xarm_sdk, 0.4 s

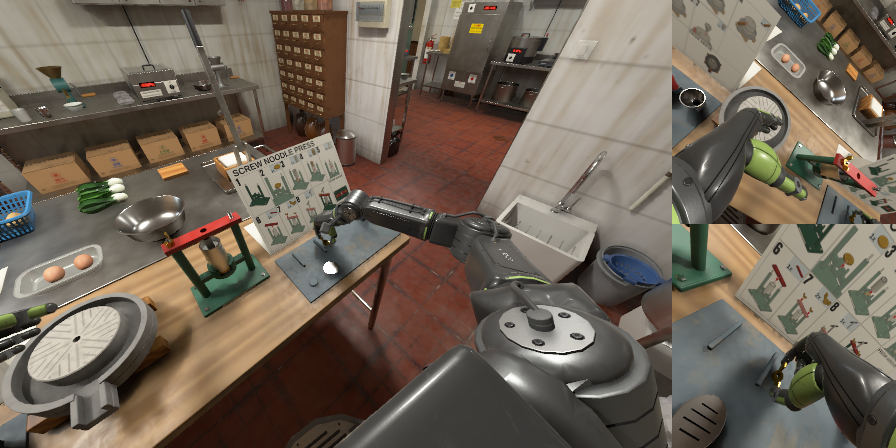R 574 -299 30, 0 0 -100, 95 30 0, 23, tips 15 20 124, 15 72 125, 6 44 65, -10 41 58, -21 41 53. L 470 257 269, 44 -77 -46, -57 -64 51, 96, tips 15 12 123, 21 -106 124, 4 -106 125, -13 -107 122, -28 -104 102. Base. Camera 93 -44 605, 62 -39 -68, -53 -85 0
right.set_servo_cartesian([574.1, -298.7, 29.5, 179.9, -0.2, 107.3])
right.set_gripper_position(202)
right.move_thumb(14.8, 20.0, 124.0)
right.move_index(15.3, 71.9, 125.2)
right.move_middle(6.4, 43.6, 64.9)
right.move_ring(-10.1, 40.9, 57.5)
right.move_little(-21.5, 40.5, 52.8)
left.set_servo_cartesian([470.2, 257.4, 269.5, 132.0, -46.3, -3.2])
left.set_gripper_position(850)
left.move_thumb(15.1, 12.0, 123.1)
left.move_index(21.1, -105.7, 124.2)
left.move_middle(4.0, -106.2, 125.3)
left.move_ring(-12.6, -106.9, 121.5)
left.move_little(-28.1, -104.4, 102.2)
base.move(0.0, 0.0, 0.0)

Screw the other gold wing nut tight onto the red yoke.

right.set_servo_cartesian([574.1, -257.5, 94.5, 179.6, 0.1, 116.6])
right.set_gripper_position(70)
right.move_thumb(16.3, 39.1, 119.4)
right.move_index(17.1, 51.6, 120.0)
right.move_middle(6.4, 44.6, 62.9)
right.move_ring(-10.4, 41.2, 57.1)
right.move_little(-21.5, 41.5, 50.8)
left.set_servo_cartesian([470.0, 257.5, 269.6, 132.0, -46.3, -3.2])
